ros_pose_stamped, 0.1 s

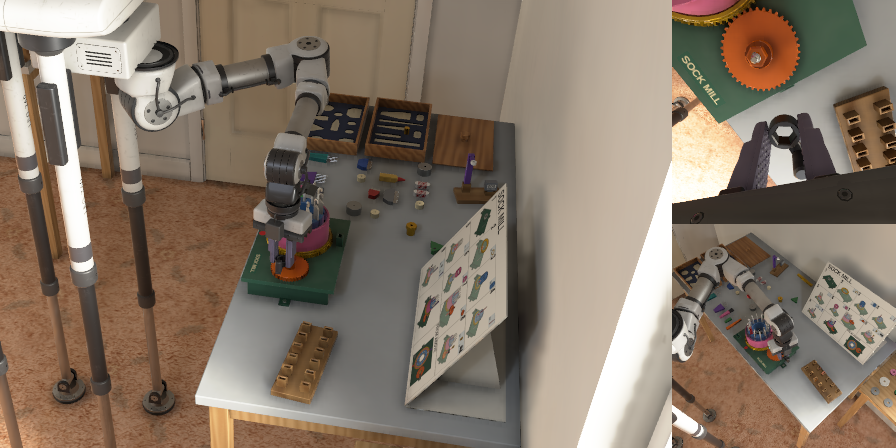R 563 -167 129, 0 -1 -100, 96 -26 1, 25. Base. Camera 841 -1561 1272, -10 80 -59, 99 16 5
pose: {position: {x: 0.5630, y: -0.1665, z: 0.1291}, orientation: {x: 0.794, y: 0.607, z: -0.002, w: 0.006}}
gripper: {position: 0.0254}
base: {forward: 0.0000, left: 0.0000, turn_left: 0.000}

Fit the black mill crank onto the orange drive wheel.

pose: {position: {x: 0.5680, y: -0.1180, z: 0.1381}, orientation: {x: 0.792, y: 0.611, z: -0.003, w: 0.002}}
gripper: {position: 0.0004}
base: {forward: -0.0001, left: 0.0000, turn_left: 0.000}
